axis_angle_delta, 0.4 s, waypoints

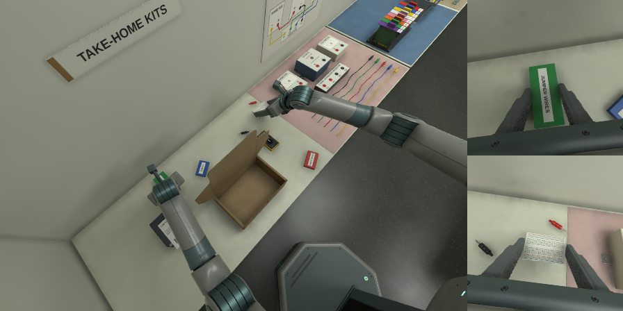R 850 -330 59, 62 0 -79, 0 -100 -1, 82. L 900 225 35, 52 0 -86, 0 -100 0, 54. Base. Camera 483 179 867, 33 -27 -90, -71 -70 -5

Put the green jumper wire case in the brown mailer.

right position: 0.0 0.0 0.8; rotation: 0.81 0.58 -0.02 0.1; gripper: 7.8
left position: 0.0 0.1 3.2; rotation: -0.71 -0.68 0.18 0.1; gripper: 5.1
base: 0.0 0.0 0.0
